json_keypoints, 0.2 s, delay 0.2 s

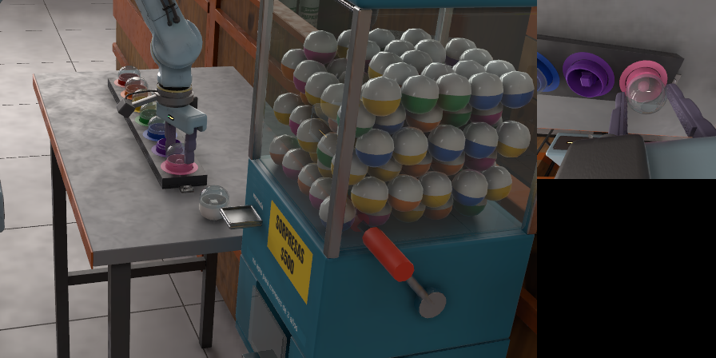R 491 -26 55, 0 0 -100, 34 -94 0, 49. Base. Camera 111 -1442 703, 34 83 -43, 94 -34 8
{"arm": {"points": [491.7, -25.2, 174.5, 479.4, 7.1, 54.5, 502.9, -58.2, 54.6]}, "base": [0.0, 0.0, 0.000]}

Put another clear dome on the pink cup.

{"arm": {"points": [492.4, -24.9, 168.6, 480.6, 6.3, 48.7, 503.0, -55.8, 48.5]}}
